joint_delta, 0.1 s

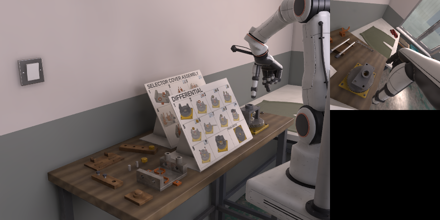R joints 27 9 105 -53 55 58, 547 -343 1055, 0 1 -100, 22 -98 -1, 95, tips 21 -14 176, 22 144 178, 9 62 106, -14 57 94, -30 55 84. Torso joints 515. Base. Camera -458 970 1457, 77 -57 -29, -60 -80 -2

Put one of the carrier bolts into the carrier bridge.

R500483462512552440481t500515501i500489500m500501500r500501500l500500500 B500500500
